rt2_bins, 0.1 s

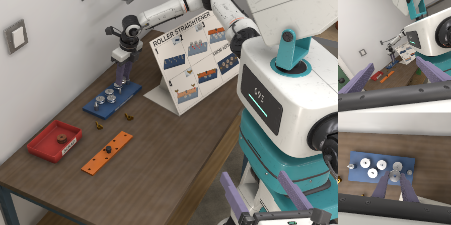R 345 -660 78, 13 -19 -97, -81 -58 0, 33. L 287 242 405, -8 -99 -7, -97 9 -23, 128. Base. Camera 701 837 1157, -27 -73 -63, -94 34 0

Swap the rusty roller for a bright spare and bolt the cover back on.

0 132 131 125 130 128 131 255 128 128 128 128 128 128 0 128 128 128
